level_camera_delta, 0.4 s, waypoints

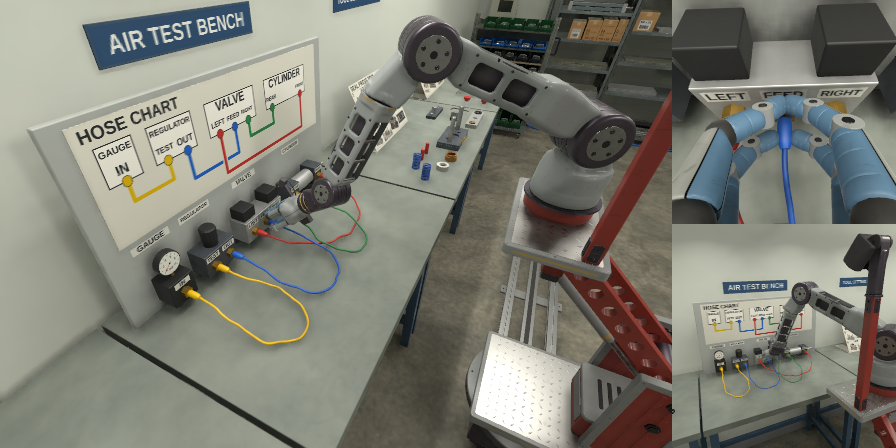R -186 627 862, -70 60 38, 48 0 88, 0, tips 19 -3 145, 18 6 146, -18 13 145, -18 -12 145. Camera 1556, 0 60 80, 100 0 0

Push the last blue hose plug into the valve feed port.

R502501499500500500528t500480502i500517501m500511502r500488502
